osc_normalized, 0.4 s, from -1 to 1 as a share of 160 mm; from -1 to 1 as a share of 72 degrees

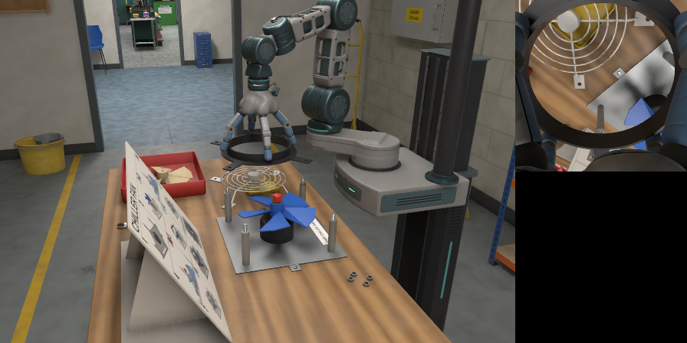R 419 -19 178, 0 0 -100, 1 100 0, 160, tips 0 -100 153, 101 0 153, 0 102 153, -101 0 153. Base. Camera 723 1159 597, -23 -90 -38, -97 25 -1

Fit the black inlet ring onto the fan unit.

[0.034, 0.658, 0.095, 0.001, 0.000, -0.004, -1.00, 0.000, 0.000, 0.000, 0.000, 0.000, 0.000, 0.000, 0.000, 0.000, 0.000, 0.000, 0.000, 0.000, 0.000, 0.000]
